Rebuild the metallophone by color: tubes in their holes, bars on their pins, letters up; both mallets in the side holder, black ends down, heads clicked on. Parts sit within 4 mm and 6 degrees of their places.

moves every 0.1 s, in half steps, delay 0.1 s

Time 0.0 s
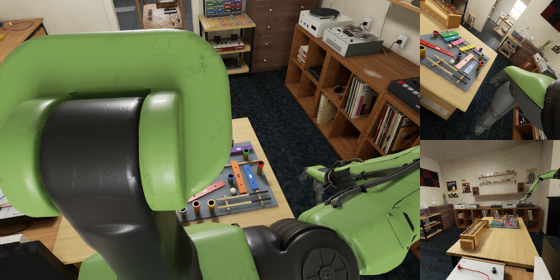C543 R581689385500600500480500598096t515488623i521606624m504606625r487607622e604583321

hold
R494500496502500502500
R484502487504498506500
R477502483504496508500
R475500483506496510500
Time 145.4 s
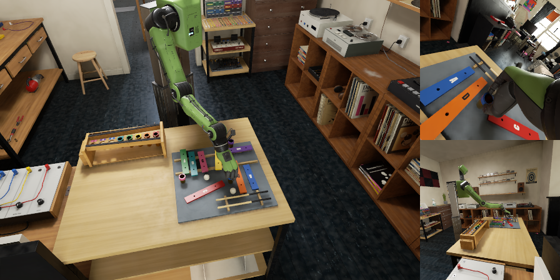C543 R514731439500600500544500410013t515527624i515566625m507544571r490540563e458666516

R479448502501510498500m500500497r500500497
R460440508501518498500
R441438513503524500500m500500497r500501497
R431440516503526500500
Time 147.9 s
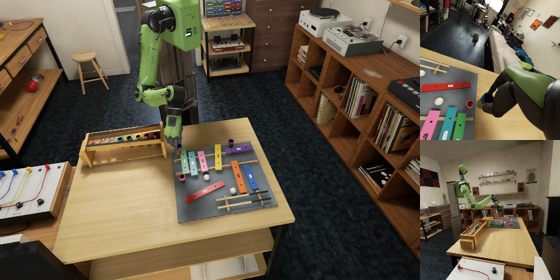C543 R453693450501600499477500403014t516527624i516566625m507545563r490543555e410672524

B500500425
R497500501 B500500423
B500500422
B500500424
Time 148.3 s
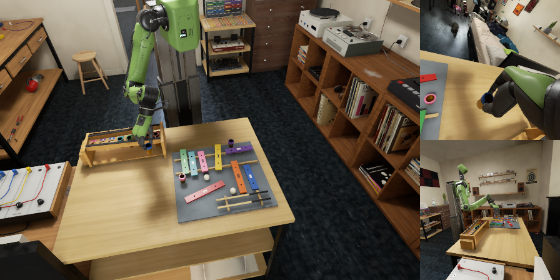C543 R419693453501600499456500410014t516527624i516566625m507545563r490543555e393672535

B500500427
R502498500 B500500433
R502498500500500500500 B500500441
B500500450
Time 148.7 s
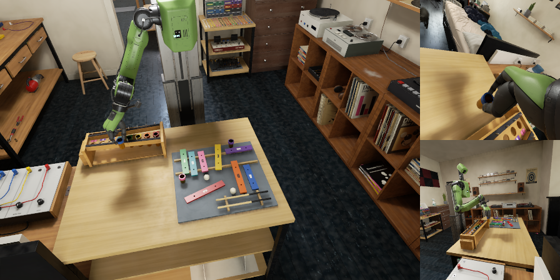C543 R386693464501600499438500422014t516527624i516566625m507545563r490543555e378672549

B500500460
B500500472
R502498498 B500500484
hold
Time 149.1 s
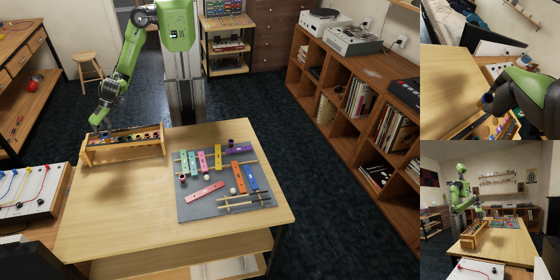C543 R368693473501600499428500430014t516527624i516566625m507545563r490543555e372672559

R502500498
hold
hold
hold
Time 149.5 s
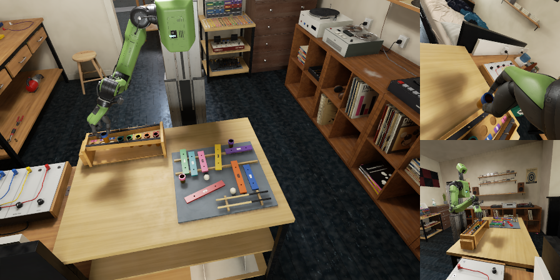C543 R367693473501600499428500431014t516527624i516566625m507545563r490543555e371672559

R496502520500506500500
R490504543500510502500
R485508562500514502500
R484516570500516502500
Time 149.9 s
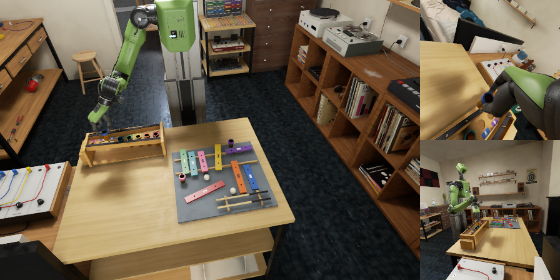C543 R366694479500600499424499435014t516527624i516566625m507545563r490543555e369672563

R487536559502508502500
R491554539502498500500
R498558518502492500500
R501548506500490498500
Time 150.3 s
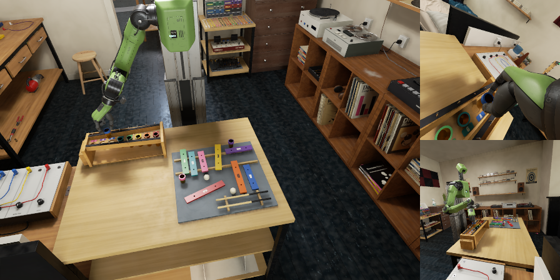C543 R363702490499600499422499437014t516527624i516566625m507545563r490543555e364672575

R502528500
R500508500500498500500
R500500500
hold
hold
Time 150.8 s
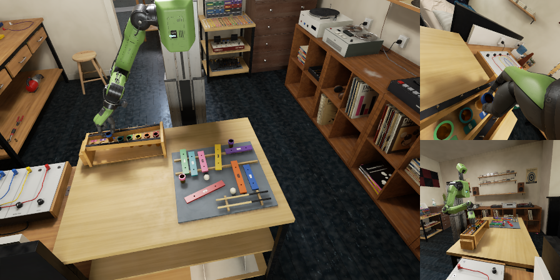C543 R363707491499600499424499435014t516527624i516566625m507545563r490543555e364673579

R500504500
R500508498
R500512498500498500500
R500514500500496500500
R500524502500492500500
